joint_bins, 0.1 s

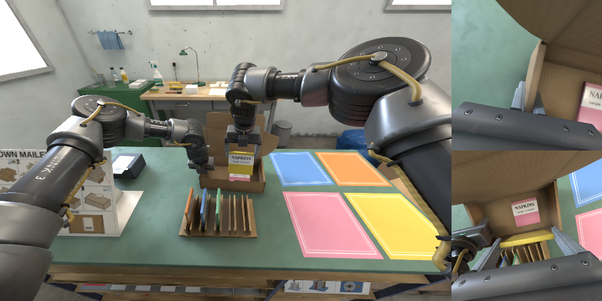R joints 117 -7 -117 68 -71 30 -16, 598 -4 185, 10 0 -99, 0 -100 0, 99. L joints 100 17 -119 88 -58 -10 -19, 641 164 24, 36 1 -93, 1 -100 -1, 9. Torso joints 712. Base. Head 6 38. Camera 135 10 561, 78 8 -62, 10 -99 0

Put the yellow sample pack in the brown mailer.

120 128 127 131 132 120 131 211 128 128 128 129 128 128 128 0 128 128 128 128 128 128
